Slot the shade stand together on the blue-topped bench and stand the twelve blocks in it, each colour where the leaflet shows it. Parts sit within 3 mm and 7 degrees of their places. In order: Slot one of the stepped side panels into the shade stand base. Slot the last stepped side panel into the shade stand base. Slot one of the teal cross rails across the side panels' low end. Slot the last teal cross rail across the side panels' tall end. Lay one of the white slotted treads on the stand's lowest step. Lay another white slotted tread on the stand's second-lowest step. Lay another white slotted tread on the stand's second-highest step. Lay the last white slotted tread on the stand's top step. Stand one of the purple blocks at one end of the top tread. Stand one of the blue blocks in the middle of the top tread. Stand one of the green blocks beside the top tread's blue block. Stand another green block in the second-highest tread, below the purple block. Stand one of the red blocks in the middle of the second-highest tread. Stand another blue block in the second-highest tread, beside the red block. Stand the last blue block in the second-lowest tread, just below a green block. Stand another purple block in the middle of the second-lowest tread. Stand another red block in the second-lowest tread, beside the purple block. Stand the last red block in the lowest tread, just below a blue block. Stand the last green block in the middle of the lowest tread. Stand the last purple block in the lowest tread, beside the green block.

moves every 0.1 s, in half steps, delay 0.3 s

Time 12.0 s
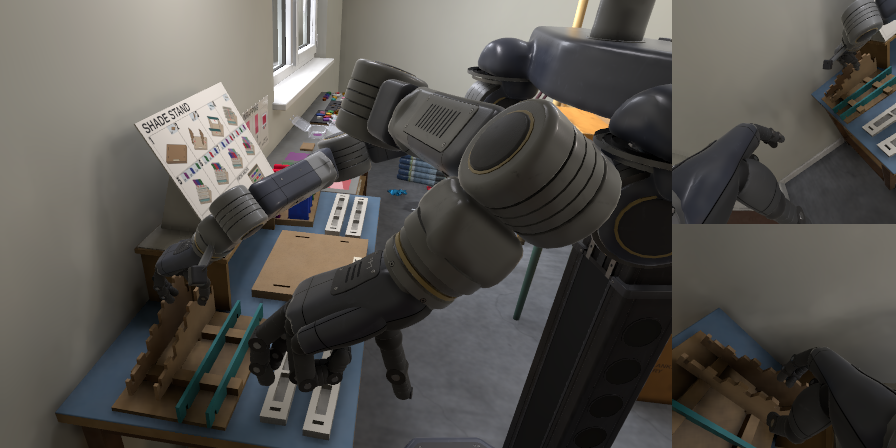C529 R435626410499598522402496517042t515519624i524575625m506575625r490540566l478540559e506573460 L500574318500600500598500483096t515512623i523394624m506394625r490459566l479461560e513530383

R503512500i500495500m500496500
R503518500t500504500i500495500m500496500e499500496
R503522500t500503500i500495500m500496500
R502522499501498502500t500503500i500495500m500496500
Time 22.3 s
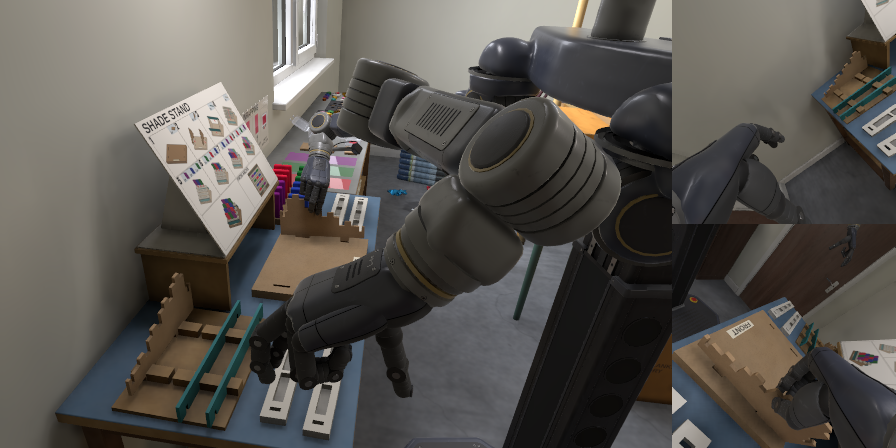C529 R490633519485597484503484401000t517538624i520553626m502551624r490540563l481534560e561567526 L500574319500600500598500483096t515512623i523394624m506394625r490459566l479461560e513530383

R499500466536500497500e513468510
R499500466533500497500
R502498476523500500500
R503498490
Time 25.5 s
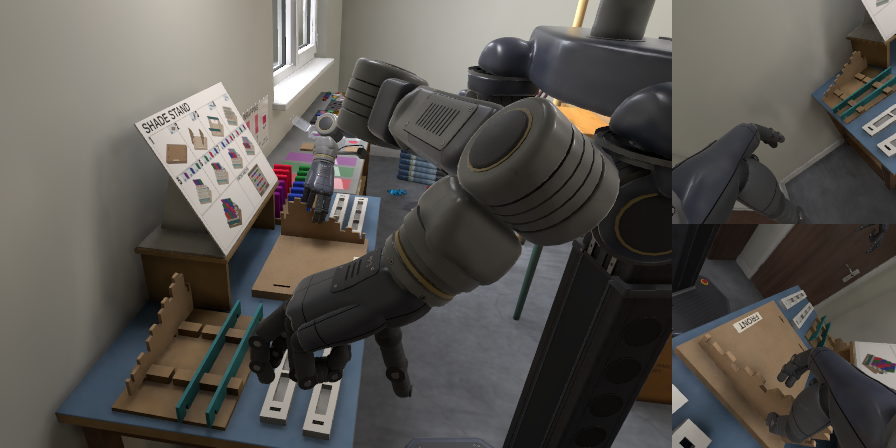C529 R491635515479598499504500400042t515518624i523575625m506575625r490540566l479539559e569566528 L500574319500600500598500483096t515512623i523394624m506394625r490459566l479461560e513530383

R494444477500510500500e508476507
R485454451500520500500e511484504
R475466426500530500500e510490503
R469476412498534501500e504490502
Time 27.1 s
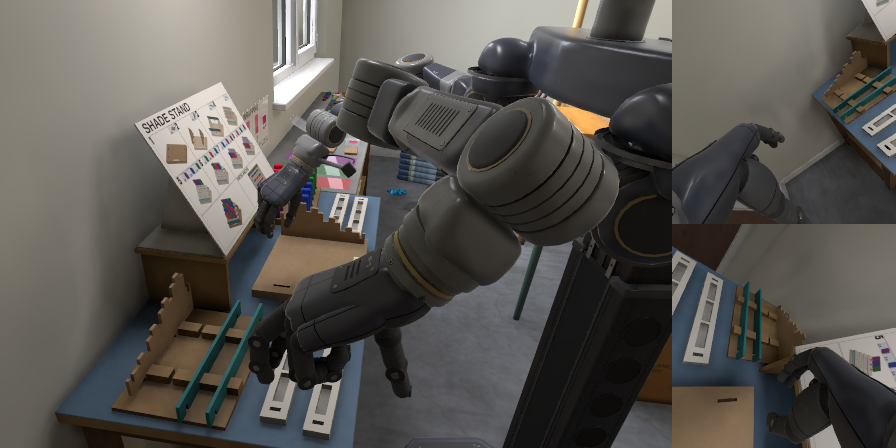C529 R470616458483598514432499427042t515518624i523575625m506575625r490540566l479539559e549544526 L499574319500600500598500483096t515512623i523394624m506394625r490459566l479461560e513530383

R453500417500538503500
R450502420500538503500
R447500425500538503500
R443506433498538501500e432514401
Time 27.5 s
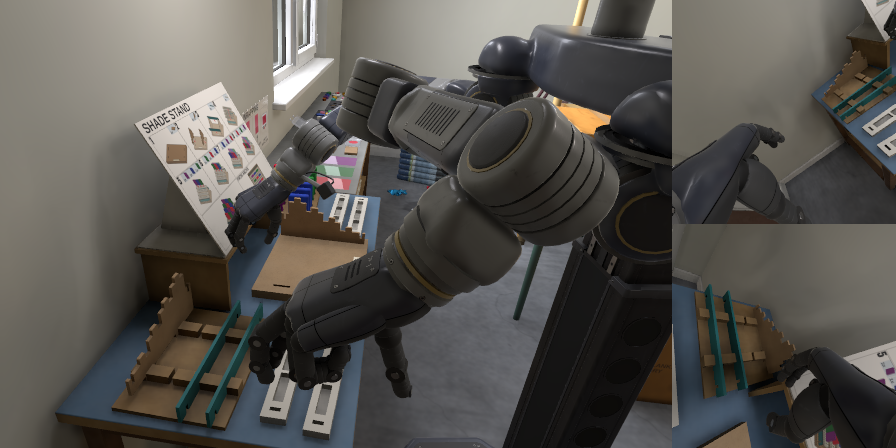C529 R460616440487598517415497448042t515518624i523575625m506575625r490540566l479539559e529551515 L500575319500600500598500483096t515512623i523394624m506394625r490459566l479461560e513530383

R438512440498536501500e442510396
R433516446500536503500e452514393
R427520453500536503500e463512394
R425522462500536503500
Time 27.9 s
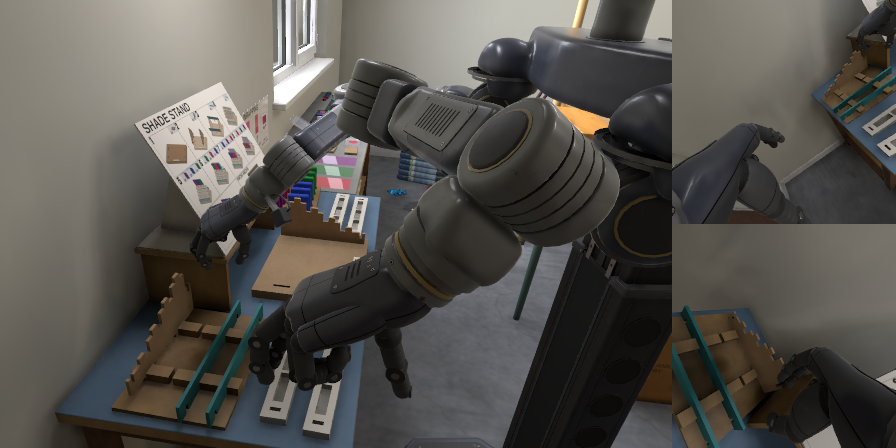C529 R447617424491598520403496475042t515518624i523575625m506575625r490540566l479539559e512556495 L500574319500600500598500483096t515512623i523394624m506394625r490459566l479461560e513530383

R425522469500536503500
R440524478500530503500
R460526488500520503500
R479520496498512501500
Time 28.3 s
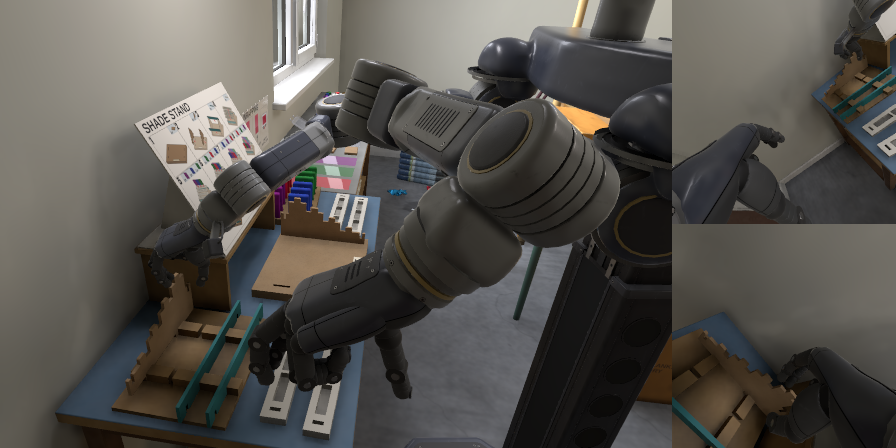C529 R431621414496598522400496502042t515518624i523575625m506575625r490540566l479539559e503559471 L499574318500600500598500483096t515512623i523394624m506394625r490459566l479461560e513530383

hold
hold
hold
R501498502
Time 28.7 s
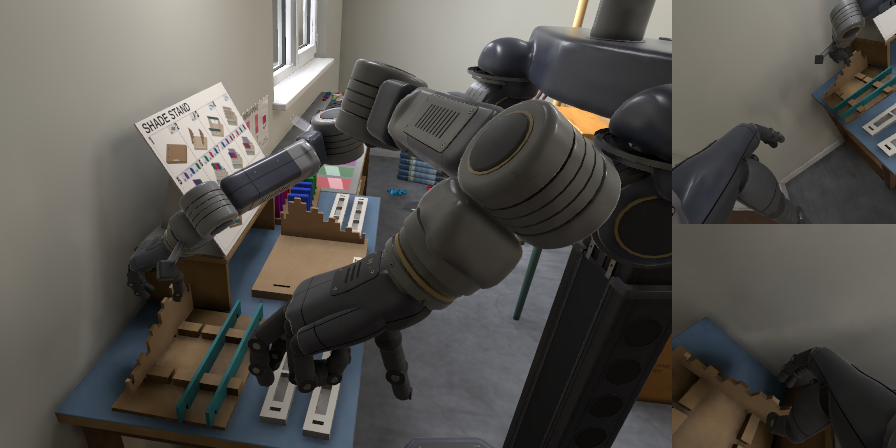C529 R423626411499598522401495516042t515518624i523575625m506575625r490540566l479539559e502561455 L499574318500600500598500483096t515512623i523394624m506394625r490459566l479461560e513530383

hold
R503500500t500505500i501496500m500495500
R501504502
R501508502t500505500i500496500m500495500
R501514502t500504500i500495500m500495500
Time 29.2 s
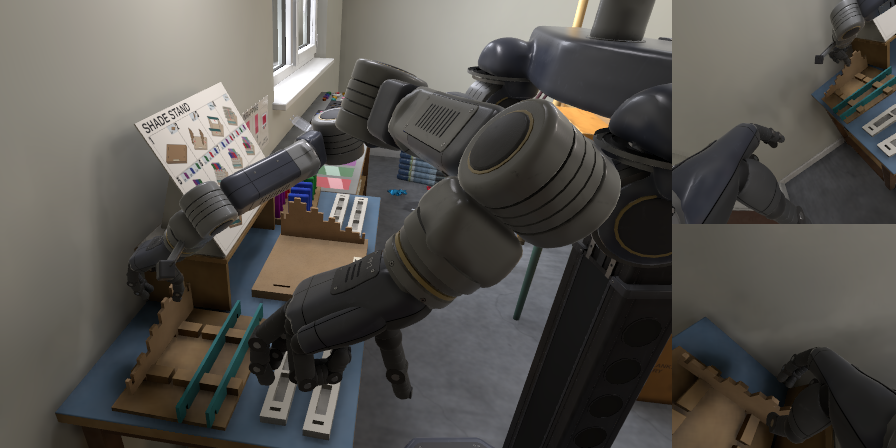C529 R423626412499598521401495516042t515518624i523575625m506575625r490540566l479539559e502562455 L500574318500600500598500483096t515512623i523394624m506394625r490459566l479461560e513530383

R501518502t500504500m500495500
R502520503t500504500i500495500m500495500
R504524502t500504500i500495500m500495500
R503528500t500504500i500495500m500495500
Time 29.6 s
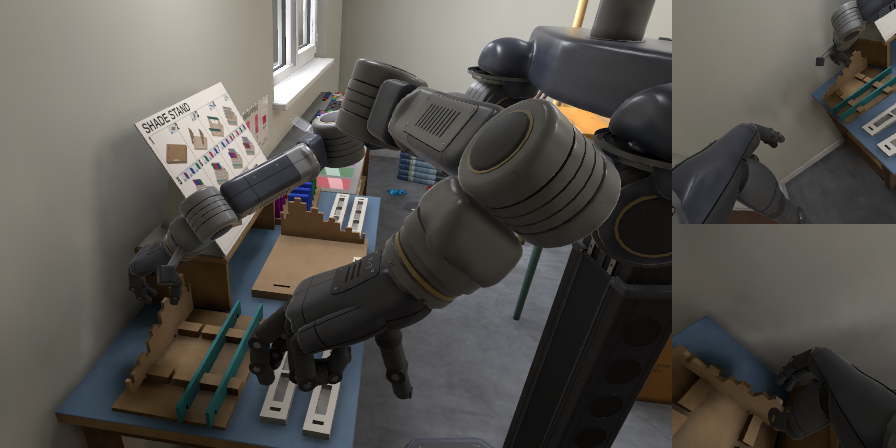C529 R422629412499598521401495516029t515524624i524569625m506568625r490540566l479539559e502563454 L500574318500600500598500483096t515512623i523394624m506394625r490459566l479461560e513530383

R501524502501500502500t500504500i500495500m500495500
R503514500t499504500i500495500m500495500
Rt499505500i500495500m500495500
Rt500505500i500495500m500495500
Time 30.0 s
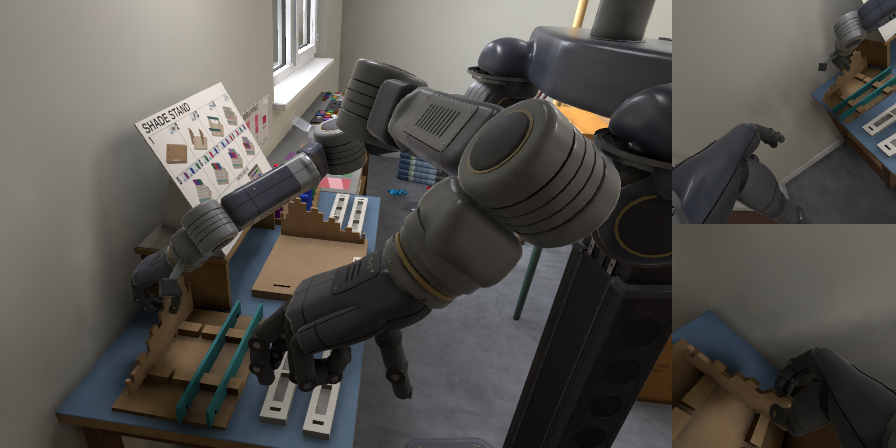C529 R422635412499598521401495516018t516529624i524563625m506561625r490540566l479539559e503566452 L500574318500600500598500483096t515512623i523394624m506394625r490459566l479461560e513530383

Rt500505500i500495500m500495500
Rt500505500i500495500m500495500
Rt500501500i500495500m500499500
Rt501511496i499496498m500495497
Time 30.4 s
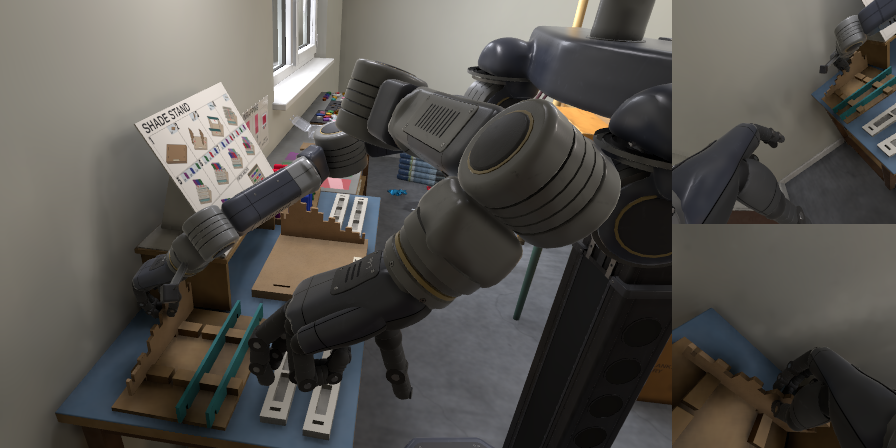C529 R422636412498598522401495516008t515534625i524558625m506556625r490540566l479539559e504567452 L500574318500600500598500483096t515512623i523394624m506394625r490459566l479461560e513530383

Rt503527488i497489495m499488493r500500497l500501498
Rt506540477i495482490m498481488l501500497
Rt506540476i495480489m497480487r500500497l501500497
Rt506540476m497479487r500500497l501501498
